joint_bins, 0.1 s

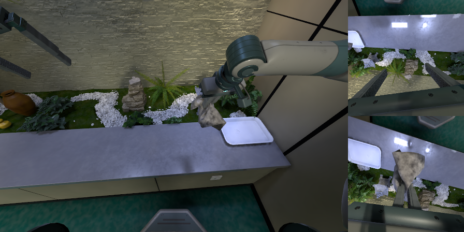R joints 102 41 -87 133 79 -88 81, 533 -139 1151, 41 8 -91, -20 98 0, 10. L joints 99 71 -54 119 -81 105 -116, 510 397 1325, 45 -12 -89, -18 96 -22, 128. Torso joints 782. Base. Head 0 47. Camera 136 1 1507, 68 0 -73, 0 -100 0

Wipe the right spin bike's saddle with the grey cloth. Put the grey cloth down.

118 128 121 123 113 133 129 11 127 128 128 128 128 127 128 255 129 128 128 128 128 128
